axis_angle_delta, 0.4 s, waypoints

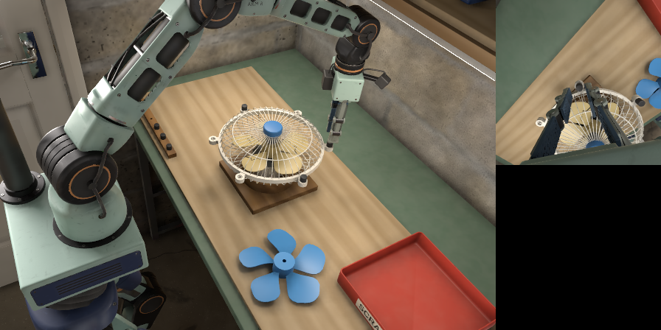R 628 27 195, 0 0 -100, -50 -87 0, 29. Base. Camera 7 -619 913, 36 61 -70, 88 -47 5

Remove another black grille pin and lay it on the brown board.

position: -0.1 -0.1 -2.8; rotation: -0.98 0.14 -0.16 0.1
base: 0.0 0.0 0.0
